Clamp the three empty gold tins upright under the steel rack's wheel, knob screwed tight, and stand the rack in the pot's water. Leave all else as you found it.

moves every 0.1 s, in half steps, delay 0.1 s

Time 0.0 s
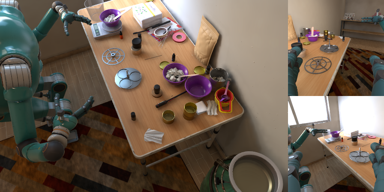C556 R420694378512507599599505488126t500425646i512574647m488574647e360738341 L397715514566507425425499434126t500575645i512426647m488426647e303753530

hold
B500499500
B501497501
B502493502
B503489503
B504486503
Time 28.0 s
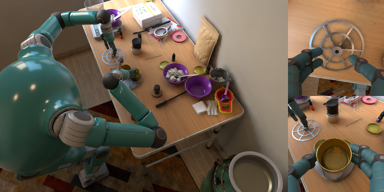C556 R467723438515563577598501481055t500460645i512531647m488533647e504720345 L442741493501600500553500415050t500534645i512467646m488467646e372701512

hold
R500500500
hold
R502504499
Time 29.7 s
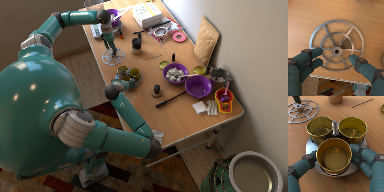C556 R466745438514564575598500482055t500460645i512531647m488533647e499728335 L442741493501600500553500415050t500534645i512467646m488467646e372701512

R500498500t500501500i500500501m500499500 L503526495t500488500i500512500m500512500e497486503
R500496500t500499500i500502500m500502500 L501532496t500488500i500512500m500512500e495484504
R500494500t500497500i500503500m500503500 L499532498t500489500i500511500m500511500e495484504
R499480496t500496500i500504499m500504500 L500526500t500496499i500503499m500503499e498496501
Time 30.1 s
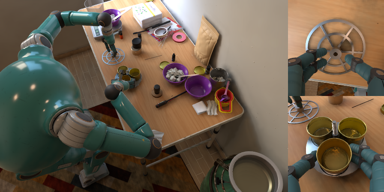C556 R466744438514564575598500482057t500459646i512533647m488534647e499728335 L443746493500600500553500415027t500523645i512478647m488478647e371698513

R499464490500498500500t500492500i500511500m500510500 L500518500500500500500t500498500i500502500m500502500
R504454480504488501500t500485500i500518500m500517500 Lt500497499i500502499m500502499
R509452470506478500500t500481500i500523500m500522500 Lt500491497i500507498m500507498
R514464466509472501500t500487499e526454422 Lt500486495i500511497m500510497
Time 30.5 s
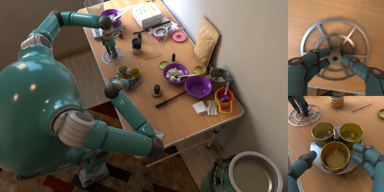C556 R466736434509563577599500488082t500448646i512547647m488547647e504721330 L443749493500600500553500415020t500519645i512481646m488482646e371698513

R514480466511468501500t500495499m500509499e517454408 L500498500t500486495i500511497m500510497
R514490464513466500500 L502482499i500512496
R512494460513466502500 L504462494t500489496i500510497m500507498
R512494452511468503500 L514444477t500492497i500509497m500505499e528470508
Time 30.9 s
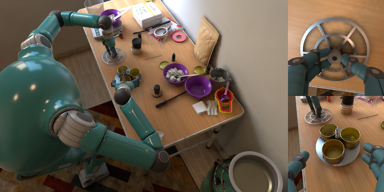C556 R469732427490557582599500512103t500440645i512559647m488559647e507709310 L443747492500600500553500415016t500517645i512482646m488484645e372697513

R508492447511470503500 L526434456e549462509
R504492446509474503500 L535434440t500491497i500510497m500506498e569462505
R501494449508478504500 L541442430t500489496i500511496m500507497e580458502
R499494456508484504500 L542454428t500488495i500512496m500508497e581456497
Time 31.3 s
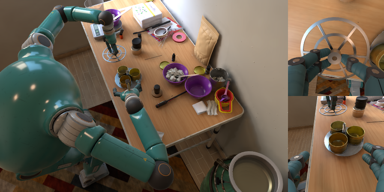C556 R470730415472550582595500532103t500439645i512560647m488560647e507688296 L449733482501600500553500415017t500517645i512482646m488484646e386689514

R499494463508486504500 L541464430e577460492
R499496465505488503500e490456476 L538468435500500500500e574470487
R500496466504490501500 L535472438e568474484
R498496467504488501500 L535474438e565474481
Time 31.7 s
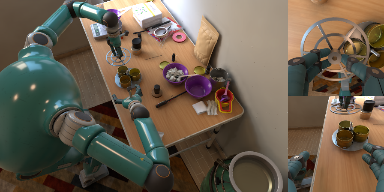C556 R469729407464546581591501541103t500439645i512560647m488560647e505678289 L457726467500600500553500415016t500517645i512482646m488485646e402681511

R496496468505488503500 L538472435e570464475
R497496470505488503500e474518464 L541470430e576466467
R497496478504492501500e479516475 L535474440e562480470
R499498490503496501500 L524480459e543482476
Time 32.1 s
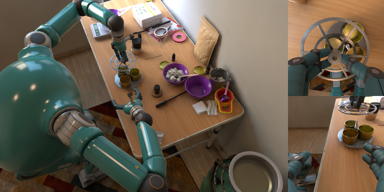C556 R469728400457543579588500548103t500439645i512560647m488560647e500680282 L466720452500600500553500415016t500517645i512482646m488485646e417675505

L512490479e521484487
hold
hold
L500512500
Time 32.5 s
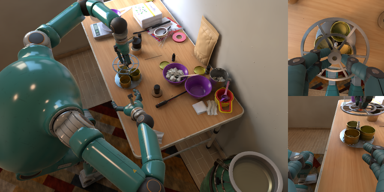C556 R469728399456542579587500549103t500439645i512560647m488560647e499681282 L468718448500600500553500415016t500517645i512482646m488485646e420673503

L499530498
L499546498502500499500
L499550498
L499542498
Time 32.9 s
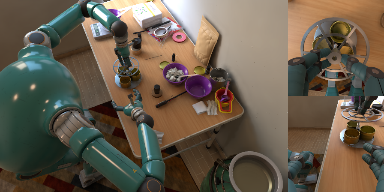C556 R469728399456542579587500549103t500439645i512560647m488560647e499681282 L468725448500600501553501415016t500517645i512482646m488485646e420678503

L500532500
L500530500
L500532500
L502532499
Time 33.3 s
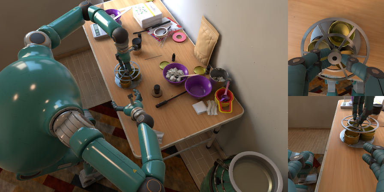C556 R469728399456542579587500549103t500439645i512560647m488560647e499681282 L468733448500600501553501415016t500517645i512482646m488485646e419682503

L500528500
L500514500
hold
hold
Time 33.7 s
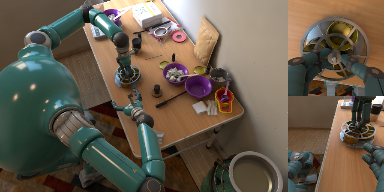C556 R469728399456542579587500549103t500439645i512560647m488560647e499681282 L468738448501600501553501415016t500517645i512482646m488485646e419684503

Lt500491497i500510497m500506499
Lt500497499i500503499m500502499
L500498500t500501500i500499500m500499500
L500494500t500502500i500498500m500498500
L500478500t500503500i500497500m500497500
L504462499500498500500t500504500i500496500m500496500
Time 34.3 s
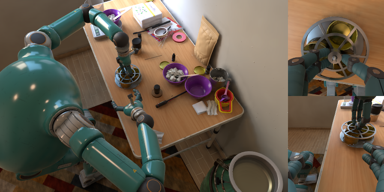C556 R469728399456542579587500549103t500439645i512560647m488560647e499681282 L468736448501600501553500415021t500519645i512480647m488482646e419683503

L516456491500486500500t500512500i500488500m500487500
L532460481500474500500t500519500i500482500m500480500
L543474476500468500500
L544488473500466500500t500510500i500491500m500490500
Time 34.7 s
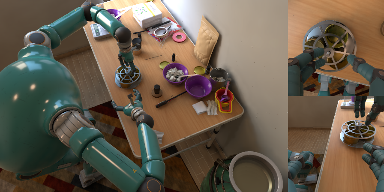C556 R469728399456542579587500549103t500439645i512560647m488560647e499681282 L474728444500600501566500425054t500536645i512464647m488466646e425679499

L544496473500464500500
L546498475500464500500i500499500
L546500475500464500500
L546500473500464500500m500499500
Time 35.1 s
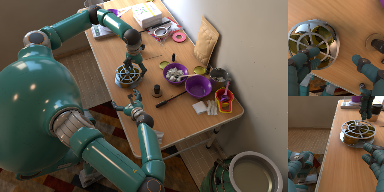C556 R469728399456542579587500549103t500439645i512560647m488560647e499681282 L484727438499600501584501446061t500540645i512461647m488462646e434680492

L546500473499464498500e533492466
L546502473501464497500
L546504475502464499500
L545504475500464500500
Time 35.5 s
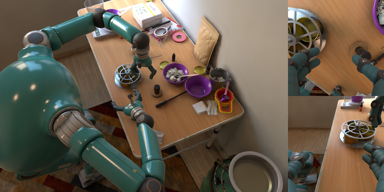C556 R469728399456542579587500549103t500439645i512560647m488560647e499681282 L494727432499600501596501471061t500540645i512461647m488462646e441678483

L544506473499464498500
L544510473499464498500
L543512476499466498500
L539510477499470498500
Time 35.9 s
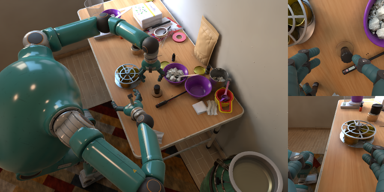C556 R469728399456542579587500549103t500439645i512560647m488560647e499681282 L504729427499600500600501498061t500540645i512461647m488461646e447679474

L528508483499476498500
L520506489500484500500
L509502495500492500500
hold
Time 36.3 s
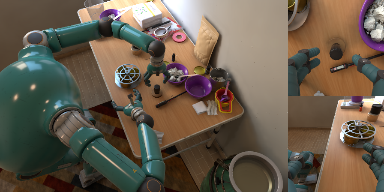C556 R469728399456542579587500549103t500439645i512560647m488560647e499681282 L508731424499600500599501511061t500540645i512461647m488461646e450679469

L500500500
hold
L500504500t500496500i500504500m500504500
L501524496t500488500i500512500m500512500
L504544492t500488500i500512500
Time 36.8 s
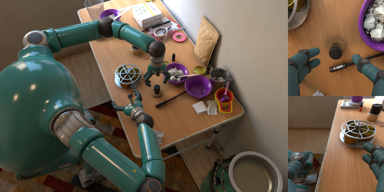C556 R469728399456542579587500549103t500439645i512560647m488560647e499681282 L508732424500600500599500511058t500538645i512463647m488463646e450680469

L502550493t500488500i500512500m500512500
L501542496t500488500i500512500m500511500
L500522500t500498500i500501500m500501500
L501508502t500494498i500506498m500504499
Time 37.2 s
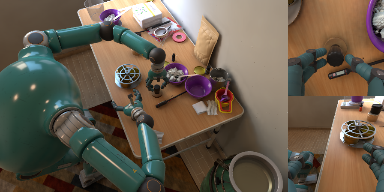C556 R469728399456542579587500549103t500439645i512560647m488560647e499681282 L509741423499600500599501511028t500523645i512478647m488477646e450685467

Lt500486495i500511496m500510497
L500500500t500478492i500518495m500517495
Li500517495
L500496500
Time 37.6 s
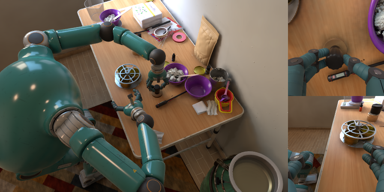C556 R469728399456542579587500549103t500439645i512560647m488560647e499681282 L509742423500600500599500511022t500519644i512480646m488480646e450685468

L500480500m500515495
L498462501500498500500t500482492
L490450507500488500500
L481448512500478500500
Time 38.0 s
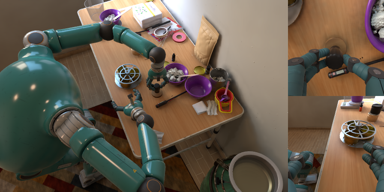C556 R469728399456542579587500549103t500439645i512560647m488560647e499681282 L508736423500600500599500512022t500519644i512480646m488480646e449681469

L476462516500470500500
L474478519500464500500
L471488520500462500500
L471488520500462500500
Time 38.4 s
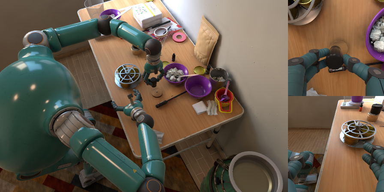C556 R469728399456542579587500549103t500439645i512560647m488560647e499681282 L503729427500600500593500536022t500519644i512480646m488480646e446679476

L471488520500464500500
L471488520500464500500
L471488520501464502500
L473486519501464502500e481486527
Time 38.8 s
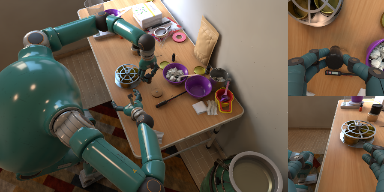C556 R469728399456542579587500549103t500439645i512560647m488560647e499681282 L497726431500600500580500560022t500519644i512480646m488480646e442679482

L473488519500462500500e481474527
L471488520500462500500e476478531
L471486520500464500500
L471486520500464500500
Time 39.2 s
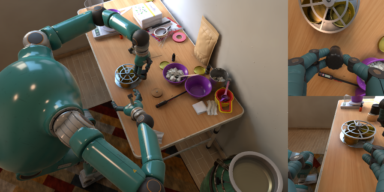C556 R469728399456542579587500549103t500439645i512560647m488560647e499681282 L490723436500600500560500580022t500519644i512480646m488480646e437675488

L473488519500464500500
L473488519501464502500
L471488520501462502500
R501500502 L471486520500462500500
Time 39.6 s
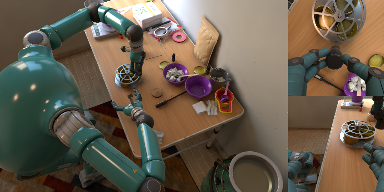C556 R469728399456542579587500549103t500439645i512560647m488560647e499681282 L484720440500600501536500593022t500519644i512480646m488480646e433674493

R505500515501502497500 L471486520500464500500
R512500530503504497500 L473488519500464500500
R521500552505506496500 L473488519500464500500e473484521
R526502567507508496500 L471488520501464502500e471468522
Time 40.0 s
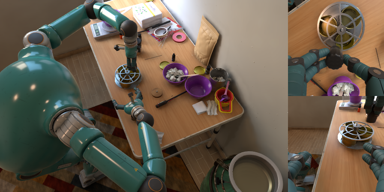C556 R471728404458542581588498547103t500439645i512560647m488560647e503684287 L478718444500600500508500600022t500519644i512480646m488480646e427672498

R528502575508510493500 L473488519501464502500e473468519
R527502571506508494500 L476488516500468500500
R522500554505506496500 L482490514500476500500
R513500534503506497500 L486494509500484500500
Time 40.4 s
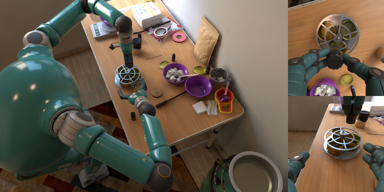C556 R477728420464539585590492542103t500439645i512560647m488560647e509689299 L472715448500600501483499599022t500519644i512480646m488480646e422667502

R507500515 L495498504500492500500
hold
L500500500
hold
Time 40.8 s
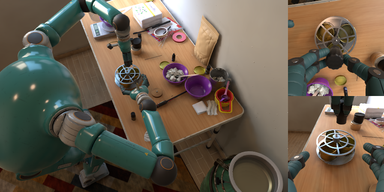C556 R478728423467538586591491540103t500439645i512560647m488560647e510688301 L471715449500600501477499597022t500519644i512480646m488480646e421667502

L498502501
L493512498
L486526496
L484538497
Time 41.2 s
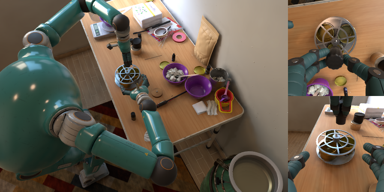C556 R478728423467538586591490540103t500439645i512560647m488560647e510688301 L470716449500600501478499597022t500519644i512480646m488480646e420669503

R499500503 L489542497
R494506514 L494532500
R489512531 L497522499
R481522552502500499500 L501516502
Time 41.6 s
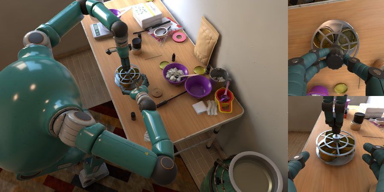C556 R477729425466538586591490540103t500439645i512560647m488560647e511690305 L468724449500600501478499597022t500519644i512480646m488480646e419673504

R475528567e499582561 L501514502500504500500
R478528562e492580555 L501508502500520500500
R485524545e490556541 L500502500500540500500
R491520524e493532523 L500500500500570500500
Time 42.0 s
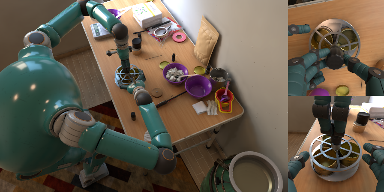C556 R473735438466537586591490540103t500439645i512560647m488560647e511705316 L468726449500600501488499599022t500519644i512480646m488480646e419674504

R496518508500500500500e496516506 L500500500500598500500
R500514500 L499500498500610500500t500487495i500512496m500510497
R501512497 L499500498500610500500t500486495i500513496m500511497
Rt500499501 L501500497501610502500t500483494i500515495m500512497
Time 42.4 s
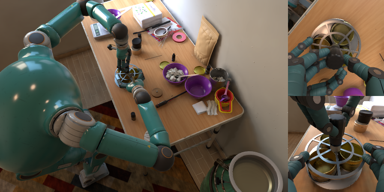C556 R472737440466537587591490540103t500439645i512560647m488560647e510707317 L468726449501600500556499583022t500520645i512480646m488481646e419674504

R501510497 L502502499501612502500t500482493m500513496e502496499
L502502499500612500500t500480491i500516494
L500502500500610500500t500481492m500513495
L499502498500610500500
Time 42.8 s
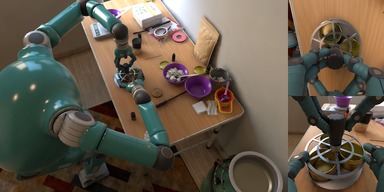C556 R472737440466536587591490540104t500439646i512560647m488560646e510707317 L468727448500600500599499514022t500520645i512481646m488481646e419674504

L499502498498610501500
L500500500498612501500
Rm500501500 L500500500500612500500e500496500
L500502500500610500500
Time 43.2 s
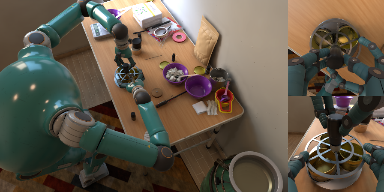C556 R472737440466536587591491540104t500439646i512560647m488560646e510707317 L468727448500600499577499436022t500520645i512481646m488481646e419675504

L500502500500610500500
L500500500500610500500
Rt500500499 L498502501500612500500
L498502501498612501500e498496501
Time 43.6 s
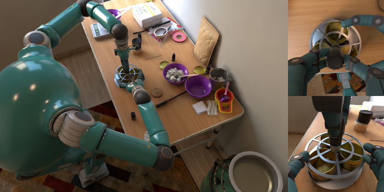C556 R472737440466536587591491540104t500439646i512560647m488560646e510707317 L468727448500600500505500400022t500520645i512481646m488481646e419675504

L498500501498610501500
L500502500500610500500
L500502500500612500500
L501500502501612502500
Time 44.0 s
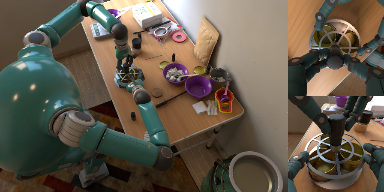C556 R472738440466537587591490540104t500439645i512560647m488560646e510707317 L467727448500600500429500429022t500520645i512481646m488481646e419675504

L501502502501610502500
Rt500500501 L501502502498610501500e500496500
L501502502498612501500
Rt500499501m500500501 L501502502500612500500
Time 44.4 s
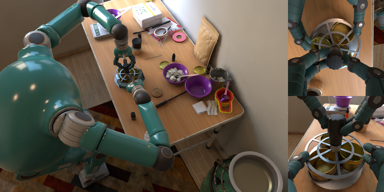C556 R472738440466536587591490540104t500439645i512560647m488560646e510707317 L467727448500600500400500504022t500520645i512481646m488481646e419675504

L501502502500604500500
L500502500501564502500
L500500500501524502500
hold
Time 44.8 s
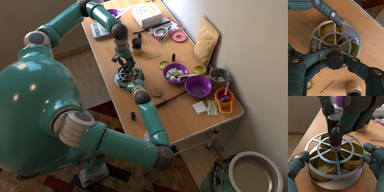C556 R472737440466537587591490540104t500439646i512560647m488560647e510707317 L467727449500600501420499560022t500520645i512481646m488481646e419675504

hold
L500502500t500485494i500512496m500510497
Rt500500499m500500499 Lt500495498i500504499m500503499
Lt500501500i500499500m500499500
Rm500500499 Lt500502500i500498500m500498500
Lt500503500i500497500m500497500
Lt500503500i500497500m500496500
Li500497500
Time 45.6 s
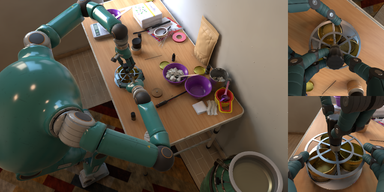C556 R472738440466537587591490540104t500439645i512560647m488560646e510707317 L467727449499600500420499561028t500523645i512478646m488478646e419675504

Lt500502500
L500500500500492500500t500502500i500498500
L500500500500454500500m500499500
Rt500499501 L500500500500412500500t500502500
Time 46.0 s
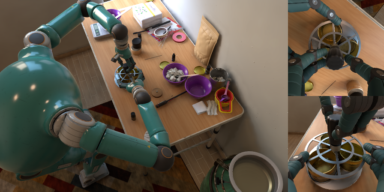C556 R472738440466537587591490540104t500439645i512560647m488560646e510707317 L467727448499600500416499555033t500526645i512475646m488475646e419676504

Rm500500501 L502500499500394500500m500499501e500494500
L502500499499390498500
L502500499501390497500
L500500500500390500500
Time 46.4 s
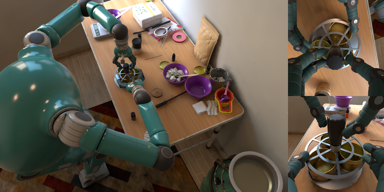C556 R472737440466537587591490540104t500439646i512560647m488560647e510707317 L467727448500600500402500480036t500527645i512475646m488474647e419675504

L499500498500390500500
L502500499500388500500e500494500
L502500499500388500500
L503500501500390500500
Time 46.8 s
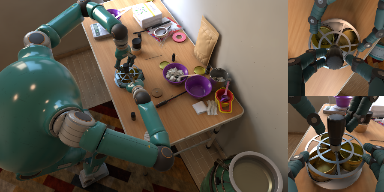C556 R472737440466537587591490540104t500439646i512560647m488560647e510707317 L468727448500600499449499414036t500527645i512475646m488474647e419675504

Rt500499499 L502502499500390500500
L502502499500390500500
L503500501500390500500e500494500
Rm500499500 L503500501502390499500
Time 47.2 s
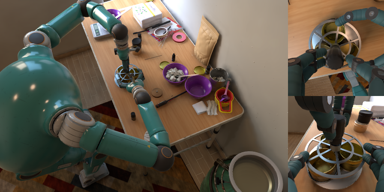C556 R472737440466537587591490540104t500439645i512560647m488560647e510707317 L468727448500600499529499404036t500527645i512475646m488474647e419675504

L503500501502390499500
Rm500500499 L500502500500390500500
L501500502500390500500
L501500502500390500500e500494500
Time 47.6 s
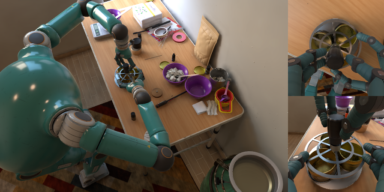C556 R472737440466537587591490540104t500439645i512560647m488560646e510707317 L468727448500600500590500457036t500527645i512475646m488474647e419675504

L501500502500390500500
L501500502500390500500
L501500502500390500500
Rt500500501m500500501 L501500502502388499500
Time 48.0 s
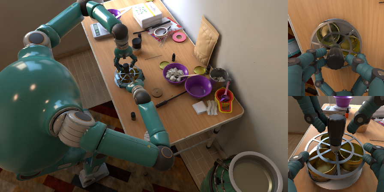C556 R472738440466537587591490540104t500439645i512560647m488560646e510707317 L468727449500600500593500537036t500527645i512475646m488474647e419674504

L498502501502390499500
L498502501500398500500e500494500
L500500500500436500500
Rm500499500 L501500502500476500500
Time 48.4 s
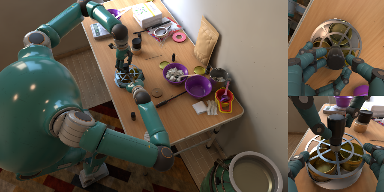C556 R472737440466536587591491540104t500439646i512560647m488560647e510707317 L468727449500600501541499591036t500527645i512475646m488474647e419674504

hold
Rt500499499
Lt500497501i500503501m500505500
Lt500491501i500504501
Lt500496500i500505500m500505500
